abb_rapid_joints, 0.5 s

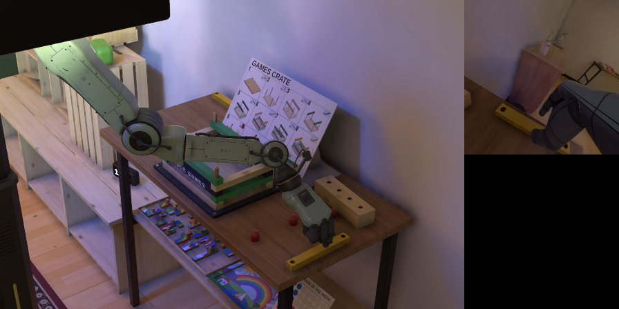R joints 38 30 56 -27 -58 64, 590 -483 60, 17 0 -98, 0 -100 0, 18, tips 19 30 148, 20 83 150, 8 52 89, -13 48 79. Torso joints 773. Base. Camera -553 -1614 1289, 51 68 -52, 80 -60 0
MoveAbsJ [38.5,30.5,55.9,-27.3,-57.8,63.8], vmax, fine, tool0;
g_MoveTo 17.9;
Set_thumb [19.5,30.3,148.4];
Set_index [20.2,82.7,150.3];
Set_middle [8.4,52.0,89.3];
Set_ring [-13.3,48.2,79.4];
Set_torso [773.4];
Set_base [0.0,0.0,0.0];

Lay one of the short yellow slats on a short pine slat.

MoveAbsJ [38.4,31.0,53.5,-27.9,-56.3,64.9], vmax, fine, tool0;
g_MoveTo 18.4;
Set_thumb [19.3,30.1,148.9];
Set_index [20.2,82.4,150.3];
Set_middle [8.4,52.0,89.5];
Set_ring [-13.3,48.5,78.7];
Set_base [-0.1,0.0,0.0];
